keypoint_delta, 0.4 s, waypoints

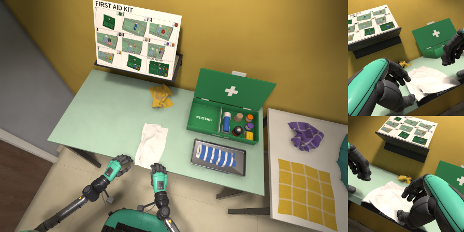R -67 967 198, -31 70 64, 10 -65 76, 27, tips 15 26 124, 21 68 125, 4 68 125, -13 68 122, -28 70 109. L -192 965 228, 56 70 44, -25 65 -72, 27, tips 15 -26 124, 21 -68 125, 4 -68 125, -13 -68 122, -28 -70 109. Base. Camera 1019, 5 87 48, 100 -5 0

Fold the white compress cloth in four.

R497484491501500501500507495t500500500i500500500m500500500r500500500l500500500 L498484491499502496500503497t500500500i500500500m500499500r500500500l500500500 B500500500
